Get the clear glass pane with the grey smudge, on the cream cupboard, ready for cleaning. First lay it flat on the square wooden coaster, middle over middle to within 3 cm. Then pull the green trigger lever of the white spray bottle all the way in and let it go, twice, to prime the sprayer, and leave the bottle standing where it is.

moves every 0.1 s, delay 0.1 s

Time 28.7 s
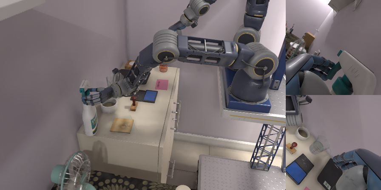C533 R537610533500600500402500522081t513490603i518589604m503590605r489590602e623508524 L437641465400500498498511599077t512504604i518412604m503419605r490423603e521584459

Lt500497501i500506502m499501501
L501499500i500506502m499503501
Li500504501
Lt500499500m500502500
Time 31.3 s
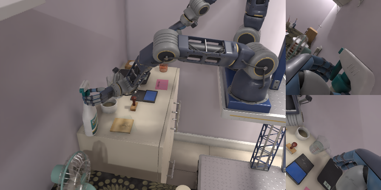C533 R537610533500600500402500522081t513490603i518589604m503590605r489590602e623508524 L438641466400500498498503600044t512487605i517427606m503434605r490432602e521583458

L501497501501500501500
Lt505460485i500532492m501514497
Lt505463488i500528494m500511498
L501498500500500500500t506459485i500530493m500513497
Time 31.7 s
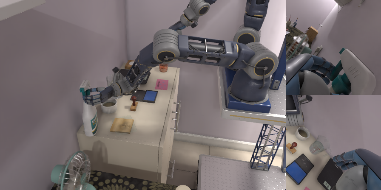C533 R537610533500600500402500522081t513490603i518589604m503590605r489590602e623508524 L438641466400500498498502600043t511489604i518430605m503436605r490438602e521583458

hold
Lt506462487i499528494m501512497
Lt506461486i499529493
Lt505468491i499523496m500510498
L501499499498500500500t501489499i500508500m500504500
L501499497496500500500t500501500i501499500m500499500r500499500
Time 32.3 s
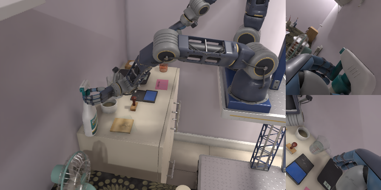C533 R537610533500600500402500522081t513490603i518589604m503590605r489590602e623508524 L438641466400500498498503600044t511488604i517429605m503436605r490439602e521583458

L501499496495500500500t500503500i501497500m500497500r500496500
L501500496494500500500t500503499i500496500m500497499r500494500
L501500497496500500500t501511499i500486499m500488499r500483501
L501500498498500500500t500520497i500486499m501479498r500479501
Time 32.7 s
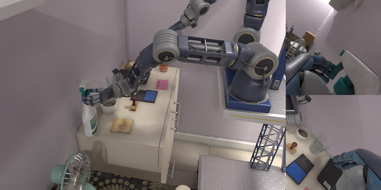C533 R537610533500600500402500522081t513490603i518589604m503590605r489590602e623508524 L437641464400500498498511599064t512499604i518420605m503425606r490430603e521583458

Lt501516498m501478498r500483500
Lt501506499m501487498r500490499
Lt500498501m500500501r500494499
Lt500497501i500499500m500505501
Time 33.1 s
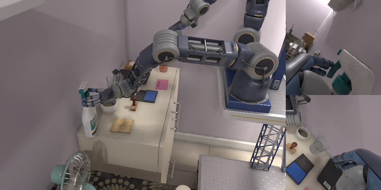C533 R537610533500600500402500522081t513490603i518589604m503590605r489590602e623508524 L437641464400500498498511599081t513513602i518411604m504405604r489413603e521584458

Lm500505501
hold
hold
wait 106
L509499497
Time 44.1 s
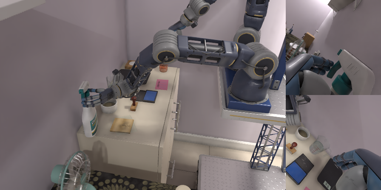C533 R537610533500600500402500522081t513490603i518589604m503590605r489590602e623508524 L437641464400500498498511599081t513511603i518410604m504410605r489410602e521584458

L518499494
L525498495e502491490
L531497499
L538495501
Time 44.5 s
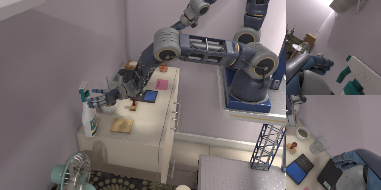C533 R537610533500600500402500522081t513490603i518589604m503590605r489590602e623508524 L446641462400500498498511599081t513511603i518410604m504410605r489410602e522581456

L543493501
L543491501e505481505
L539491501e505479516
L533492501e505481519
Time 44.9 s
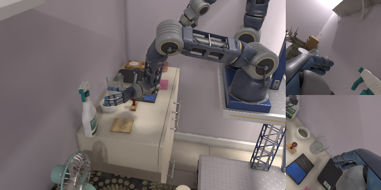C533 R537610533500600500402500522081t513490603i518589604m503590605r489590602e623508524 L464639463400500498498511599081t513511603i518410604m504410605r489410602e523574455

L527493500e504487516
L516496500e503492511
Le501498504
hold
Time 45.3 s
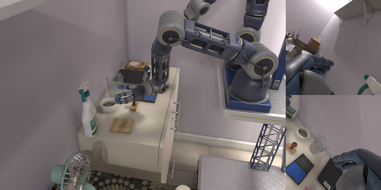C533 R537610533500600500402500522081t513490603i518589604m503590605r489590602e622508524 L473636463400500498498511599081t513511603i518410604m504410605r489410602e525567461

hold
L501499500
hold
hold
